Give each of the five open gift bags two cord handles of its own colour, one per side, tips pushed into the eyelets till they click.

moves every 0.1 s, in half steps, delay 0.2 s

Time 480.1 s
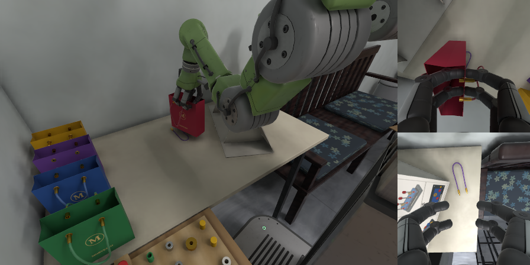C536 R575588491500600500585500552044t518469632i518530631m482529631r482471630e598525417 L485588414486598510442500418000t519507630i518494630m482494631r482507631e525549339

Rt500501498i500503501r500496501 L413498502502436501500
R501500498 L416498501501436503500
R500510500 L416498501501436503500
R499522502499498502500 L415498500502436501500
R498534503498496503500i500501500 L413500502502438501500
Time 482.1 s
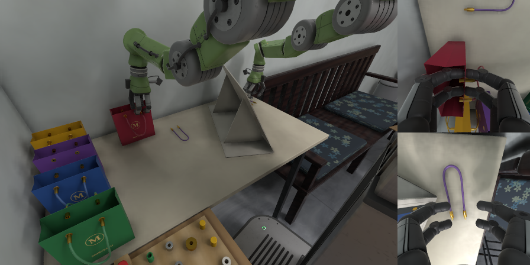C536 R573621497494600495579507561043t518471630i518530631m482529630r482470630e596531430 L439596416485598490554500416000t519507630i518494631m482494631r482507631e498532362

hold
hold
L501498498500500500500
hold
hold
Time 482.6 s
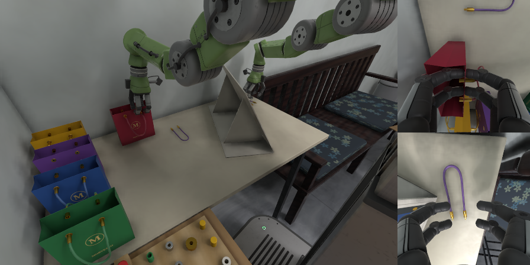C536 R573621497494600496579507561043t518471630i518530631m482529630r482470630e596531430 L439596416485598490554500416000t519507630i518494631m482494631r482507631e498532362

hold
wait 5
R500504496500496500500t500505500i500495500m500495500r500505500 Lt500496498i500508496m500508495r500491495
R500508496500492500500 Lt500499500i500501500m500501500r500499500
R499514497502490501500t500504500i500495500 Lt500501500i500499500m500499500r500501500
R499518497502490501500t500502500i500495500m500495500r500505500 Lt500502500i500498500m500498500r500502500
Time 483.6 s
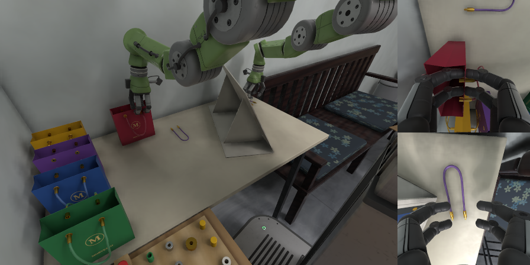C536 R573621497494600495578507562041t518472630i518529631m482529630r482471630e596531430 L439595416485598490554500416000t519507630i518494631m482494631r482507631e498532362

R500520496500492500500t500502500i500495500m500495500r500505500 Lt500502499i500498499m500498499r500502499
R499516497501496498500t500502500i500495500 Lt500503500i500498500m500498500r500502500
R499514497t500503500i500495500m500495500r500505500 Lt500508500i500491500m500491500r500508500
R500512496t500503500i500495500m500496500r500504500 L499494497i500490500m500490500r500508500
R501508498t500504500i500495500m500496500r500504500 L500478496
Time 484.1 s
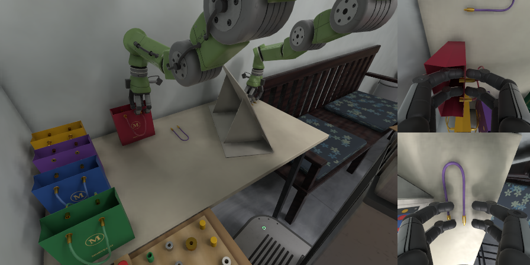C536 R573626497495600495573507568028t518477630i518521631m482521630r482479630e595531432 L439596416485598490554500416003t519511630i518492631m482492631r482510631e498532362

R501506498t500504500i500495500m500496500r500504500 L500460496501500498500
R500506496t500504500i500495500m500496500r500504501 L495442485m500499500
Rt500504500i500495500m500496500r500504501 L487434468501500498500
R500504493500498500500t500504500i500496500m500496500r500504501 L470454439503500495500
Rt500504500i500496501m500496501r500504501 L454482412503500492500
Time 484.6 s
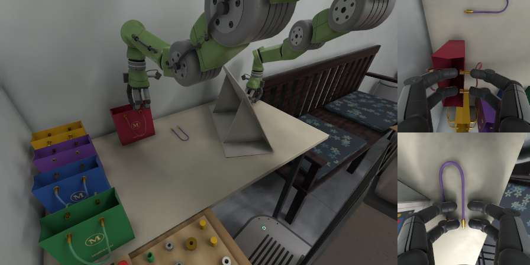C536 R573628497495600496573507567015t518483630i518513630m482515630r482485630e595531433 L439588415485599491553500416020t519518630i518482631m482482631r482518631e498532361

Rt500504500i500496501m500496501r500504501 L448496399503500492500
Rt500504500i500495500m500496500r500504500 L449498397503500492500
Rt500504500i500495500m500495500r500505500 L451498398503500492500
Rt500504500i500495500m500501500r500499500 L452496401504500493500
Rt500504500i500495500m500501500r500499500 L452496401504500493500
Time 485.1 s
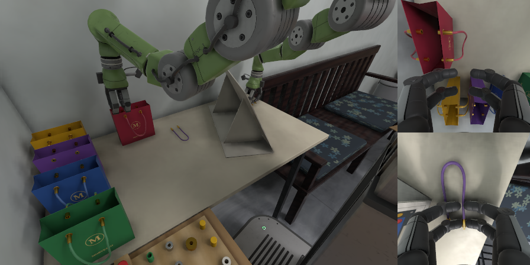C536 R573628497495600495573507568002t518489631i518507631m482510631r482490630e595531433 L428582393491599495553500415020t519518630i518482631m482482631r482518631e493535349

Rt500505500 L451496402503500492500
Rt500504497i500494496m500494497r500506497 L450498400503500492500
Rm500493497 L453500406503500495500
Ri500493496 L465510428502500497500
Rt500505497i500492495m500494497r500506497 L480516457501500498500
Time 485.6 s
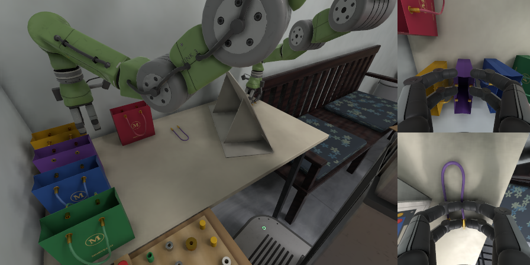C536 R573628497494600496573507568000t518491632i518505632m482509630r482490630e595531433 L414581367498600499553500415020t519518630i518482631m482482631r482518631e485534337

Rm500493497r500507497 L494512480
Rt500506496i500491494m500492496r500508496 L502504494500500500500
Ri500490494m500491496r500509496 L503498499
Rt500507495i500489493m500491495r500510495
Rt500508495m500490494
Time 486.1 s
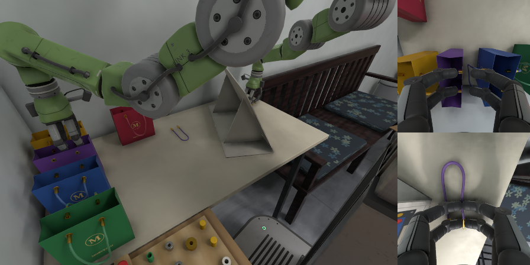C536 R573628497495600496573507568000t518491631i518504631m482508630r482490630e595531433 L409584356501600501553500415020t519518630i518482631m482482631r482518631e482533333

Ri500488492m500489494r500511494
Rt500509494i500487491m500488493r500512493
Ri500486491r500513493 L503498502
Rt500510494i500485490m500487492r500514492
Rt500510493m500486491
Rt500511493i500484489r500515491
Ri500483488m500485490r500516490
Rt500512492m500484490r500517490
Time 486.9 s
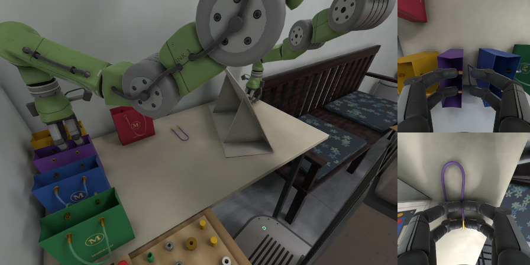C536 R573628497495600495573507568000t518491631i518504631m482508630r482490630e595531433 L409584356500600500553500415020t519518630i518482631m482482631r482518631e482533333

Ri500482487m500483489r500517489
R505500496t500513491i500481486r500518488
R507488493i500480485m500482488r500519488
R509474486501504498500t500514490m500481487r500520487
R511462467506512494500i500479484r500521486
R516462441509522489500t500515489i500478483m500480486r500521485
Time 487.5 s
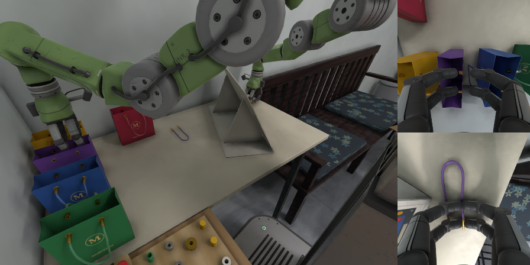C536 R573627496495600495573507568000t518491631i518504631m482508630r482490630e595532432 L409584356501600500553500415020t519518630i518482631m482482631r482518631e482533333

R519468417511532483500i500477482m500479485r500522485
R519474406511540479500t500516488i500477481m500478484r500523484
R515478401511544479500i500476481r500523483
R512480399508544479500t500517487i500475480m500477483r500524482
R510480395507546481500i500475479m500476482
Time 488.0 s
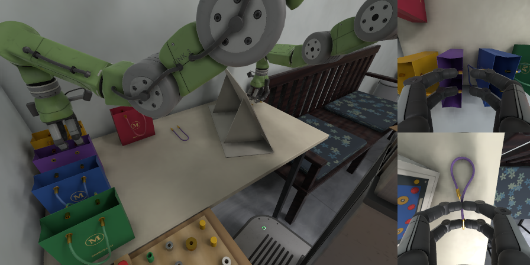C536 R577618480506600504586493550000t518491631i518504631m482508630r482490631e599537408 L409584356500600500553500415020t519518630i518482631m482482631r482518631e482533333

R507480391506550483500t500518486i500474478r500525481
R503478383503552483500i500474477m500475481r500526480
R501476380503554483500t500519485i500473476m500475480
R501472380502554485500m500474480r500527479
R499470379500552488500i500472475m500473479r500528478
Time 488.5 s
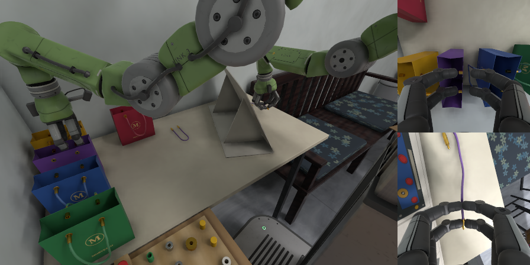C536 R579612452524597504597475508000t518491631i518504632m482508630r482490631e606538386 L409584356501600500553500415020t519518630i518482631m482482631r482518631e482533333

R499466379499550494500t500520484i500471474m500473478r500528477
R501458380500548500500r500529477
R501450382501546506500
R501446387502544511500e575492467 Le500498500
R499440390505540518500e589508476 Le500496500
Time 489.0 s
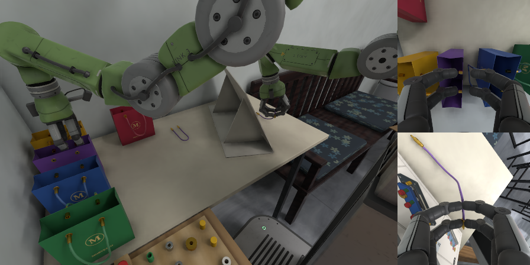C536 R579603420531595494588469463000t518492631i518504632m482508630r482490631e618534374 L409584356501600500553500415020t519518630i518482631m482482631r482518631e482533333

R496436391508538521500e594512493 Le500496500
R488432393504536524500
R475430397498534525500
R460432406492530528500
R445434415486526534500
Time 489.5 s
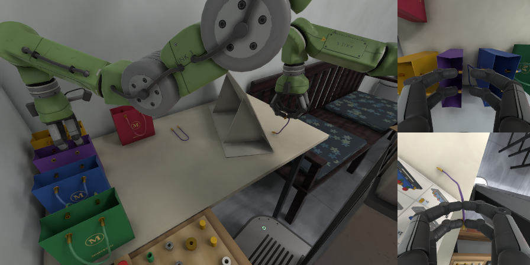C536 R576586391511599493573487433000t518492631i518504632m482508630r482490631e642534371 L409584356501600500553500415020t519518630i518482631m482482631r482518631e482532333

R428440423479522537500
R415448429478518535500
R405464433481516530500
R401484432487514525500
R401506432492514516500r500529476
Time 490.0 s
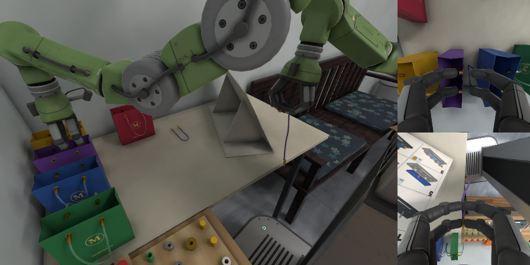C536 R559570369479596482558497419000t518492631i518504632m482508630r482490631e642541385 L409584356500600500553500415020t519518630i518482631m482482631r482518631e482532333

R402524433499514509500
R406538438504516500500
R410550448505522496500
R411560460504532498500
R415566477503540499500
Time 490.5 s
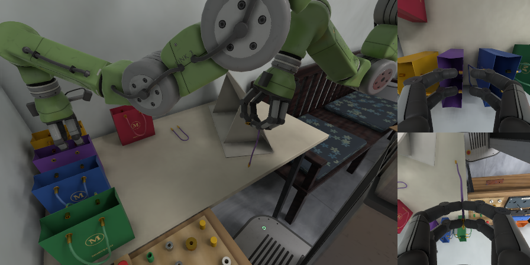C536 R532573352466593483547501412000t518492631i518504632m482508630r482490631e618550386 L409584356500600500553500415020t519518630i518482631m482482631r482518631e482532333

R422570493502550504500
R429574507501556506500
R435574520500562507500
R440572528501564510500
R442572532501566510500
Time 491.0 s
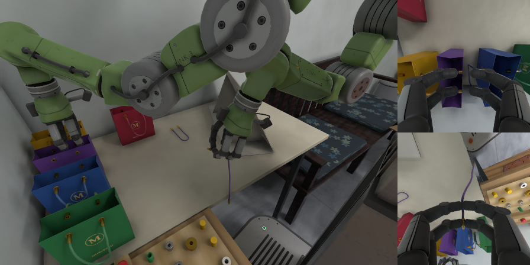C536 R510591348464593500509503400000t518492631i518504632m482508630r482490631e601553379 L409584356500600500553500415020t519518630i518482631m482482631r482518631e482532333

R444572533501564510500
R446570537502560508500
R448566541501552506500
R452560543499542502500
R457554546496532500500
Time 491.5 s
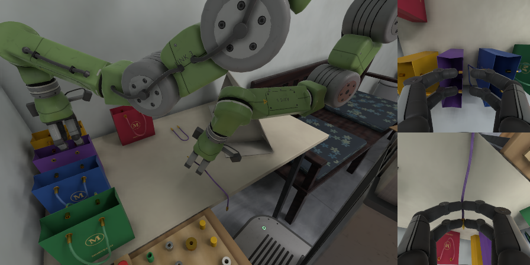C536 R494610357464591522453503412000t518492631i518504632m482508630r482490631e588553374 L409584356500600500553500415020t519518630i518482631m482482631r482518631e482532333

R463548547490522496500
R469538545490512494500
R479526537492502495500
R488514526493498496500
R497506512
